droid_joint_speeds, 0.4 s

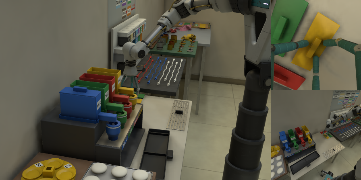R joints 61 70 -101 89 79 -51 -45, 446 -540 23, 0 1 -100, 37 93 0, 37, tips 0 -25 200, 22 12 199, -22 13 199. Torso joints 461. Base. Camera 765 1079 742, -20 -91 -37, -98 20 3

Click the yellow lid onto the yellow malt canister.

[0.00, 0.00, 0.00, 0.00, 0.00, 0.00, 0.00, 0.91, 0.000, 0.031, -0.001, -0.027, -0.014, 0.000, 0.025, -0.015, 0.000, 0.000, 0.000, 0.000, 0.000]
